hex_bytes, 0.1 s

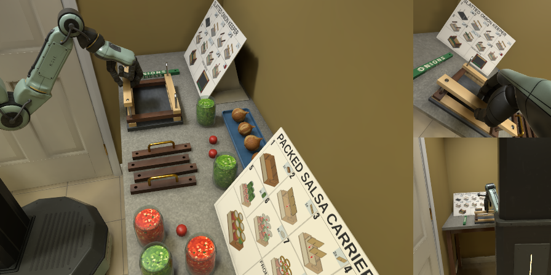R -275 584 916, 0 100 0, 97 0 24, 20, tips 19 37 148, 30 76 150, 8 76 150, -14 51 67. Base. Camera 711, 1 68 73, 100 -2 0

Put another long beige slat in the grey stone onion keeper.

80280082F800800800F56800800800800800800800800800800800800800800800
